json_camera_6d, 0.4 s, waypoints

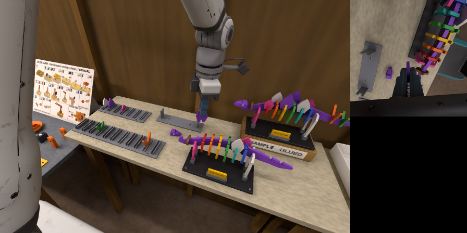R 87 -16 516, -1 79 61, 2 61 -79, 4. Base. Camera 471, 1 -79 -61
{"arm": {"position": [0.087, -0.016, 0.516], "rotation": [1.000, -0.003, 0.028, 0.025, 0.610, -0.792], "gripper": 0.004}, "base": [0.000, 0.000, 0.000]}

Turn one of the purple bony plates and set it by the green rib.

{"arm": {"position": [0.144, 0.001, 0.468], "rotation": [0.964, 0.171, -0.204, -0.266, 0.584, -0.767], "gripper": 0.000}, "base": [0.000, 0.000, 0.000]}
